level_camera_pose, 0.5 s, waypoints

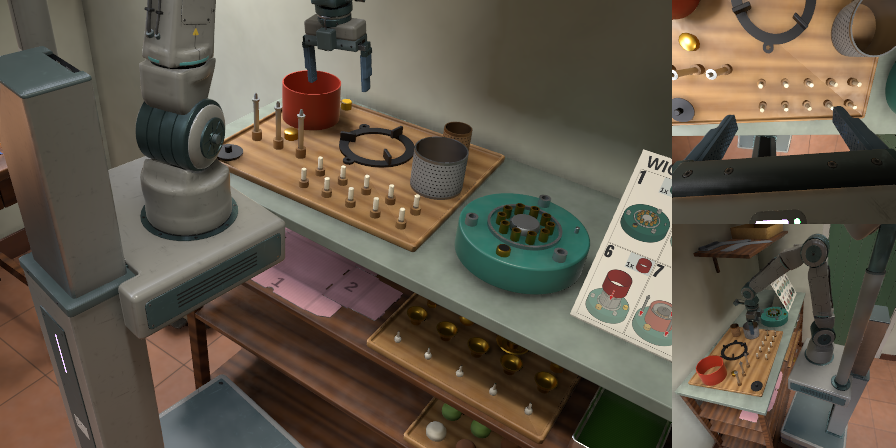R 29 543 1232, 11 99 0, 87 -9 -49, 110. Base. Camera 786, 3 59 81, 100 -4 0
R507636558511599500587491451110 B500500500

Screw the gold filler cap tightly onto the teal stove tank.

R491646569502600501589498454110
